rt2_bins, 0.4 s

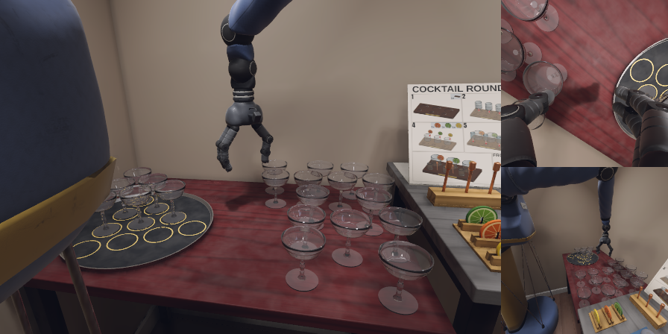R 813 -119 165, 0 0 -100, -59 81 0, 104, tips 0 -64 177, 15 62 178, -15 62 178. Camera -13 -315 446, 92 20 -34, 20 -98 -3

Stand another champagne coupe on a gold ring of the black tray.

0 157 73 118 128 128 166 81 128 128 128 128 128 128 128 128 128
